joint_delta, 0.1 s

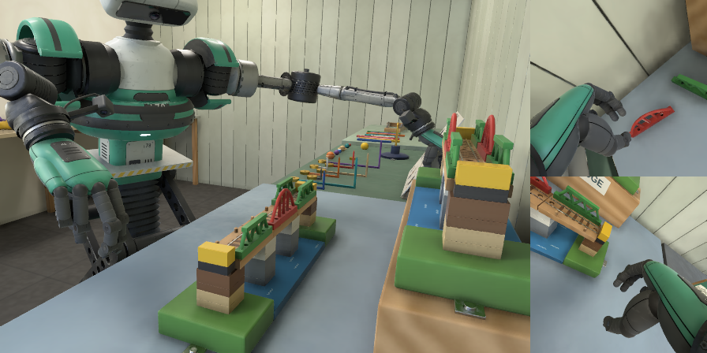R joints 80 87 -77 127 64 -54 36, 472 -287 124, 1 0 -100, 98 20 1, 50, tips 15 14 125, 24 80 125, 6 79 125, -10 40 66, -22 39 60. L joints 81 73 -77 72 74 -49 20, 592 549 93, 0 1 -100, -96 -28 0, 26, tips 15 -27 124, 24 -67 125, 6 -67 125, -10 -40 66, -21 -39 59. Torso joints 216. Base. Camera 972 -464 331, -69 68 -23, 70 72 2

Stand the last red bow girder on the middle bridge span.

R500501500500500500500499t500500500i500499500m500500500r500500500l500500500 L493487500470489511512499t500499500i500500500m500500500r500500500l499500500 B500500500
